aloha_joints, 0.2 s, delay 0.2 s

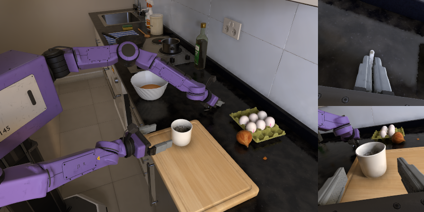R joints 93 6 61 90 158 -33 -39, 540 211 107, 52 84 -17, 85 -53 0, 94. L joints 96 44 40 49 49 48 81, 678 629 18, 44 66 -62, 83 -56 0, 7. Torso joints 791. Camera 787 -324 671, -34 73 -59, 91 41 -2
[1.674, 0.770, 0.700, 0.861, 0.864, 0.844, 1.410, 0.07, 1.631, 0.108, 1.071, 1.571, 2.760, -0.585, -0.683, 1.00, 0.791]

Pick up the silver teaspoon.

[1.723, 0.789, 0.691, 0.899, 0.860, 0.870, 1.384, 0.04, 1.632, 0.109, 1.071, 1.574, 2.761, -0.586, -0.683, 1.00, 0.791]
